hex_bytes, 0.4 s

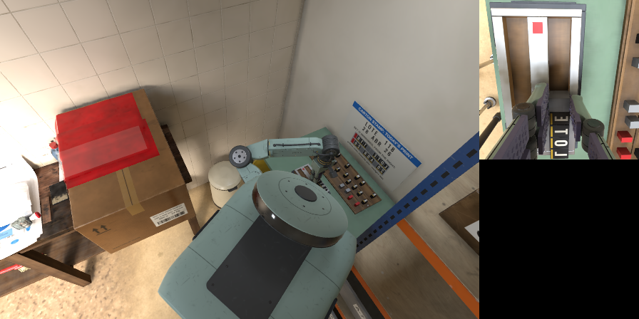R 371 1083 646, 3 100 2, 89 -4 45, 21. Base. Camera 1209, 0 82 57, 100 0 0

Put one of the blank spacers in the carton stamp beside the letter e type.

7E980882585E7FD7FBB12800800800
